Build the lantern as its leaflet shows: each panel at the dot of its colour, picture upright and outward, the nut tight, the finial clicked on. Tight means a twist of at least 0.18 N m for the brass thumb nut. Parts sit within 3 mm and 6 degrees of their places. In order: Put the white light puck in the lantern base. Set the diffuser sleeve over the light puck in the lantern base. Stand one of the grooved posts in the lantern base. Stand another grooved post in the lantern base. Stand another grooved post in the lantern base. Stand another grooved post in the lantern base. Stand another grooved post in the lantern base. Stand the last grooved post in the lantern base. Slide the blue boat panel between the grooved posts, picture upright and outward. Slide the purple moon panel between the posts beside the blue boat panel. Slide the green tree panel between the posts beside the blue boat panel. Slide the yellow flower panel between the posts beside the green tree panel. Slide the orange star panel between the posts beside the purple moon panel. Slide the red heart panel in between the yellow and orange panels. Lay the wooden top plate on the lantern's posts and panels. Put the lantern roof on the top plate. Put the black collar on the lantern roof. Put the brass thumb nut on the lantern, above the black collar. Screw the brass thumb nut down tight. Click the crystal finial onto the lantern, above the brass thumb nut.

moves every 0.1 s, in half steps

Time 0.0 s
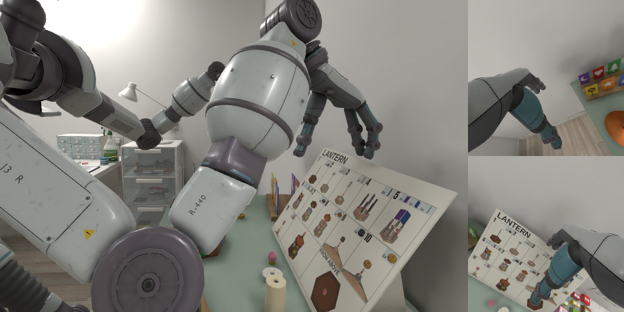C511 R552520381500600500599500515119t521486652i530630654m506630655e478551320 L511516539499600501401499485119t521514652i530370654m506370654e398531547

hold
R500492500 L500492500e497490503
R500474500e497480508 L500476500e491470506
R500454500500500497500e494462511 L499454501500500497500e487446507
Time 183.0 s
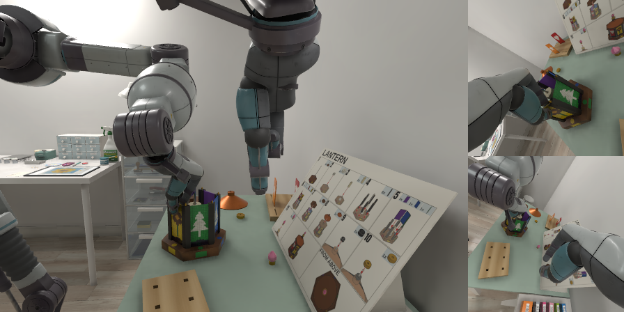C511 R509523333499600501520500598004t522541653i524575655m509554593e406453269 L467561403475592531450514415000t521457653i525435655m509444579e450466463

Lt501506499i498490501m500501504
Lt500507500i498488500m500502508
Lt500504500m500502509
Li500497499m500502505
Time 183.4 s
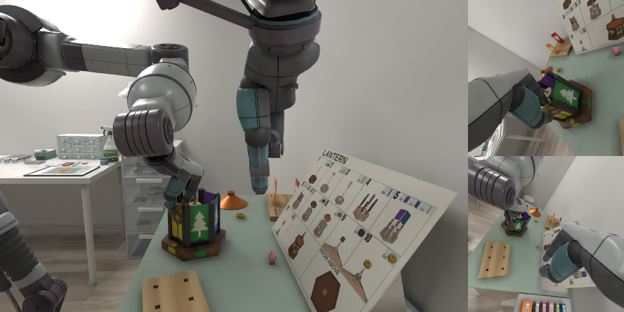C511 R509523333499600501520500598004t522541653i524575655m509554593e406453269 L467561403475592531450515415008t521463653i523423655m509446587e450466463

Lt500498500m500501504
L500496500m500500503
L500474500t500497500e501476501
L504448499t500501500i500497500m500499502e503452500
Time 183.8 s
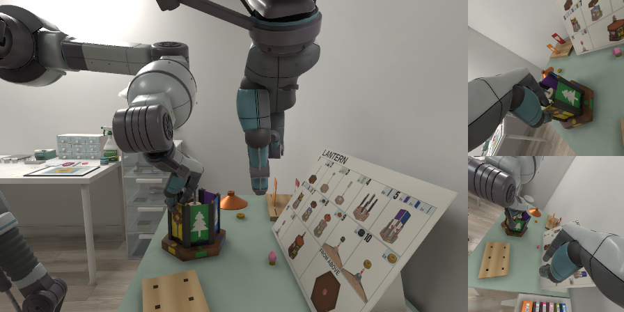C511 R509523332499600501520500598004t522541653i524575655m509554593e406453269 L467558403475592531450515415005t522461653i524424655m509447591e450465464

L524434493500506500500m500499502e501442496
L547438491500512500500e500454494
L578456494500520500500i499499500e501486501
L600478502500526500500e503518514
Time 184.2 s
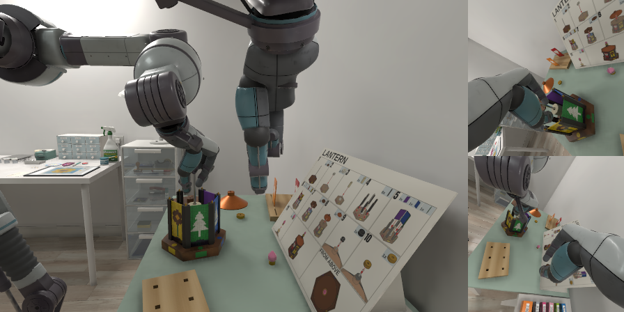C511 R509523332499600501520499598004t522541653i524575655m509554593e406452269 L476547401478592532443515419008t521463653i524422655m509446592e450456463

L607498521500528500500e503542534
L607500541499528499500e501534550
L597504565499528499500e501502558
L587506577500528497500e499480565
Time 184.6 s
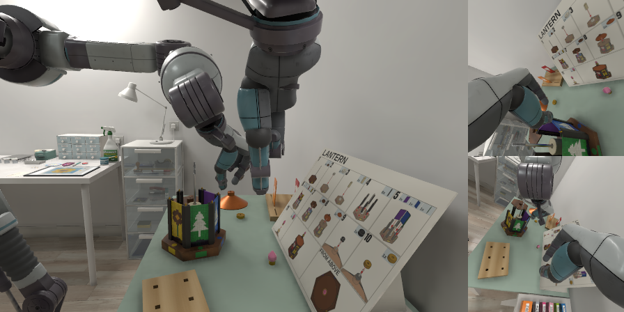C511 R509523333499600501520500598004t522541653i524575655m509554593e406453269 L501547411484592537427513434008t521462653i523422655m509446592e450461471

L576508586499528496500e498474575
L570510591499528499500e496478585
L566510598499528499500e491492596
L563510601499528499500
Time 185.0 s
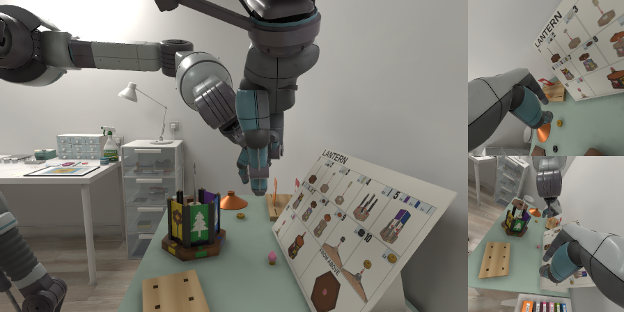C511 R509524332499600501520500598004t522541653i524575655m509554593e406453269 L516549429491592539415514449008t521462653i523422655m509446592e450457487

L557508604497528497500
L551510607499528499500
L547512608499528499500e475486597
L547510608499528499500e472482595
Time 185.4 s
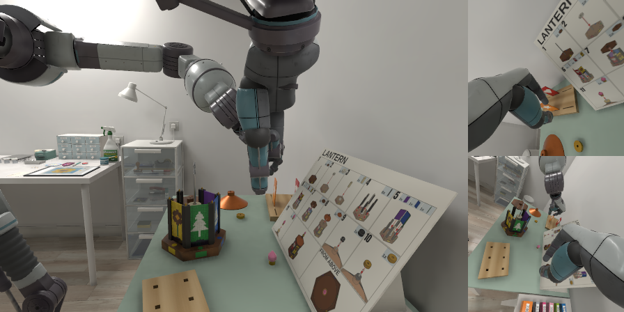C511 R509523333499600501520500598004t522541653i524575655m509554593e406453269 L526550448498592540407514465008t521462653i523422655m509446592e446455507

L544510608499528499500e468486593
L543510609499528499500e464492592
L543510609497528500500e461494586
L540514601497526500500e464502575
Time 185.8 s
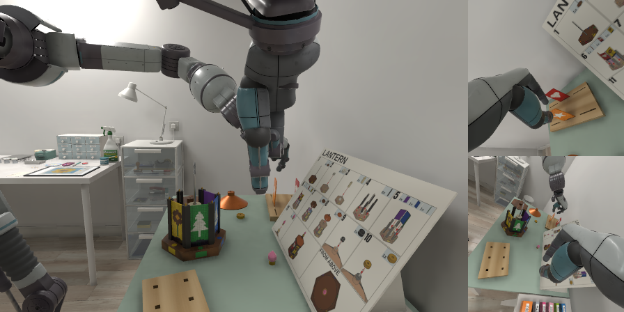C511 R509523333499600501520500598004t522541653i524575655m509554593e406453269 L537552473507592539402513486008t521462653i523422655m509446592e439453524

L528528574499518499500e476512549
L514540543499510499500e487520524
L507530516
hold
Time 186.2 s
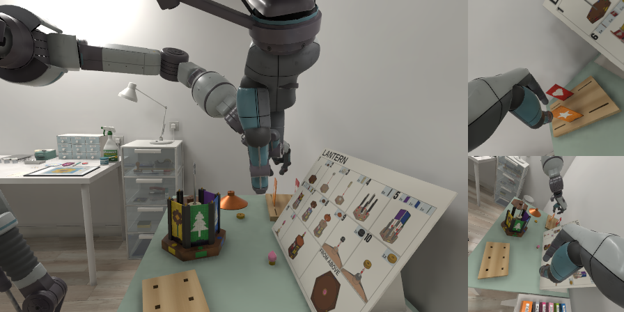C511 R509523333499600501520500598004t522541653i524575655m509554593e406453269 L541558481510592538401514493008t521462653i523422655m509446593e436455530

hold
hold
hold
hold
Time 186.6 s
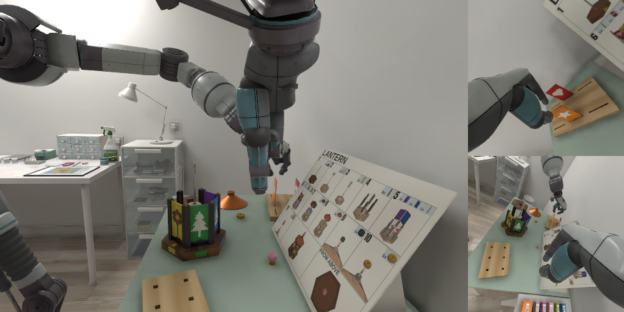C511 R509523333499600501520500598004t522541653i524575655m509554593e406453269 L540558481510592538401514493008t521462653i523422655m509446593e436456531

hold
L500500503
hold
hold
hold
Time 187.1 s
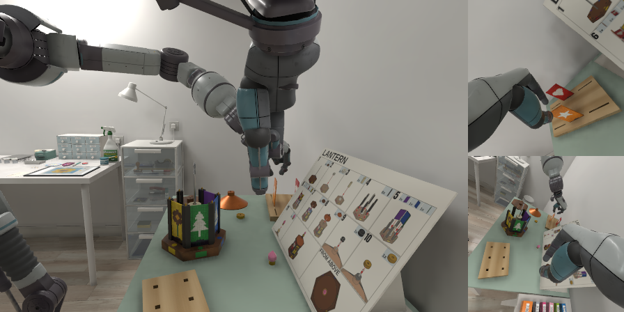C511 R509523332499600501520500598004t522541653i524575655m509554593e406453269 L540558481510592538401514493008t521462653i523422655m509446593e436456531

L499520499500502500500
L499538499
L499548499
L501536499
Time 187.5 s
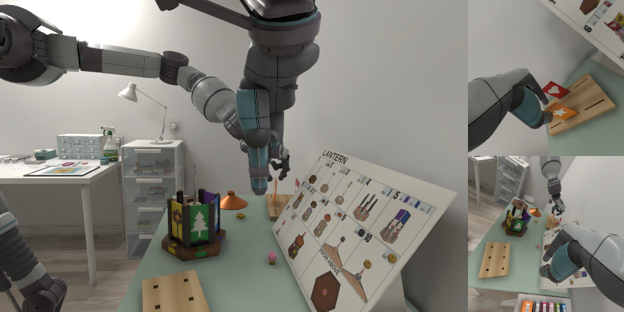C511 R509524332499600501520500598004t522541653i524575655m509554593e406453269 L540564481510592537401513493008t521462653i523422655m509446593e436460530

L500520500
L500508500
L500500500
Lt500499500i500501500
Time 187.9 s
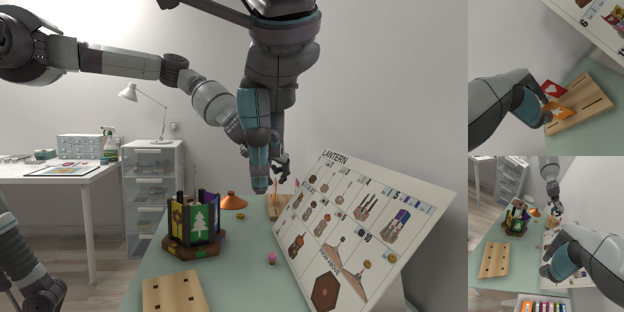C511 R509523333499600501520500598004t522541653i524575655m509554593e406453269 L540567481510592537401514493008t521462653i523422655m509446593e436462530

Lt500496500i501504500
hold
Lt500497500i501505500
Lt500497500i500504500
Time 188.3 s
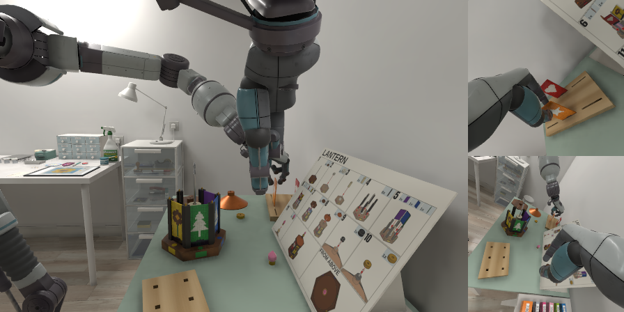C511 R509523332499600501520500598004t522541653i524575655m509554593e406453269 L540567481510592537401514493002t522459653i524426655m509446593e436462530

Lt500497500i500504500
Lt500497500i500504500
Lt500497500i501505500
Lt500497500i501505500
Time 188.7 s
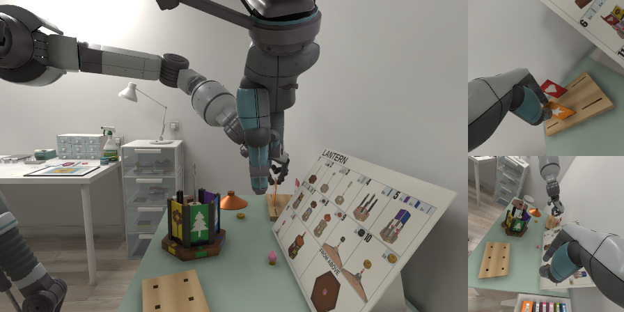C511 R509523332499600501520500598004t522541653i524575655m509554593e406453269 L540567481510592537401514493000t522455653i524431655m509446593e436462530

Lt500497500i501504500
Lt499496500i500503500
Lt500497499i500505498
Lt501492497i502510496m500500496
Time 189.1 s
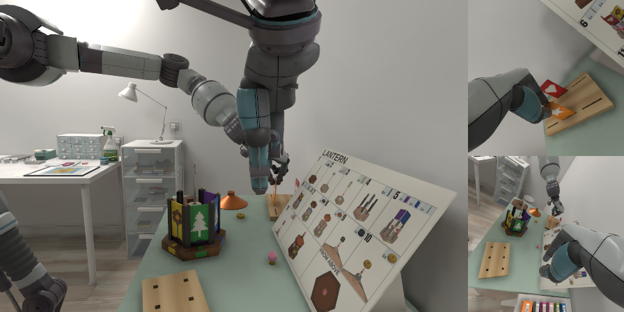C511 R509523332499600501520500598004t522541653i524575655m509554593e406453269 L540567481510592537401514493000t521453653i525434655m509446593e436462530

Lt502488495i503514494
Lm500500496
L499496499t501488496m500500496e501490499
L492476494500504500500m500500496e499476507
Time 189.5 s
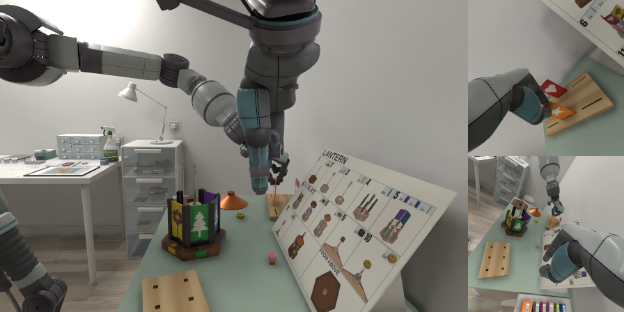C511 R509523333499600501520500598004t522541653i524575655m509554593e406453269 L540567481510592537401514493000t522453652i526435654m509446587e437461530

L482454487500508500500m500500496e491464517
L459444473501518501500
L437446456503530500500m500500496
L420456444503536500500e474460542
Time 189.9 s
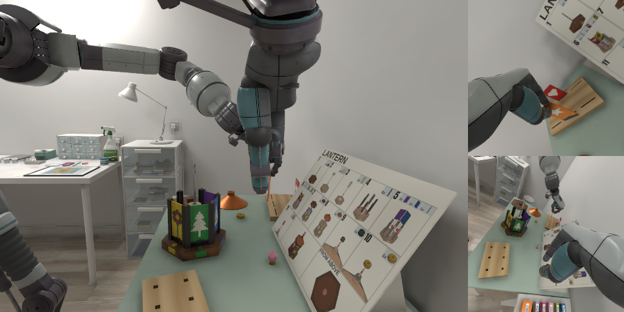C511 R509523332499600501520500598004t522541653i524575655m509554593e406452269 L533556475516592537401514507000t522453652i526435654m509446583e433453536

L417458441501538499500t502488496m500500497e474460539
L417458438501538499500m500499498e473462535
L417458438503538500500e473466532
L417458438501538501500e474466531
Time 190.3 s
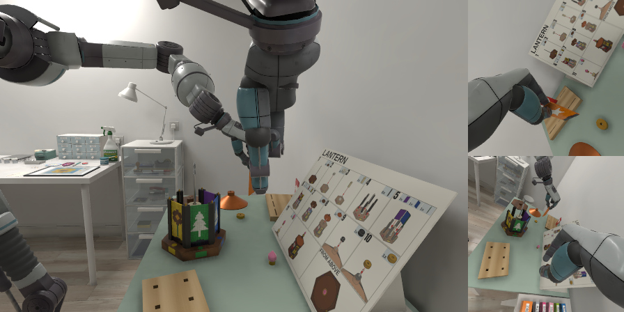C511 R509523332499600501520499598004t522541653i524575655m509554593e406452269 L516547463527591533407516533000t522453652i526435654m509445579e428445543

L416460440500538500500e476468527
L417458441500538500500e476468527
L419454440501540499500e477466520
L416460440501540499500e480468517
